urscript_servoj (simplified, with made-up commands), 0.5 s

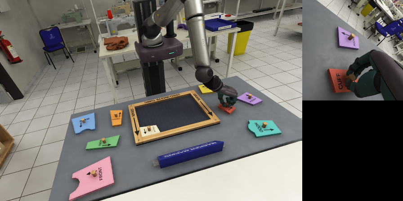R joints -24 60 -13 92 -90 -46 41, 529 250 872, 5 8 -100, 16 98 8, 7, tips 15 37 124, 23 60 125, 6 57 125, -10 40 64, -21 40 57. Torso joints 783. Base. Camera 1116 -211 1431, -80 11 -59, 22 97 -12
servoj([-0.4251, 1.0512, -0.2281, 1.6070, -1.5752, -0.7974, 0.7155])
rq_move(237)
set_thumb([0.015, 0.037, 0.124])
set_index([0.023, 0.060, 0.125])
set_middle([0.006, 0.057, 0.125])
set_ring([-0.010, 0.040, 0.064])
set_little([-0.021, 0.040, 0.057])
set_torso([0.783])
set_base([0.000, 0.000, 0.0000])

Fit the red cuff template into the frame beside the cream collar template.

servoj([-0.4398, 0.9844, -0.2486, 1.6315, -1.6201, -0.8113, 0.7745])
rq_move(255)
set_thumb([0.016, 0.044, 0.122])
set_index([0.023, 0.056, 0.124])
set_middle([0.006, 0.054, 0.124])
set_ring([-0.009, 0.040, 0.058])
set_little([-0.021, 0.041, 0.053])
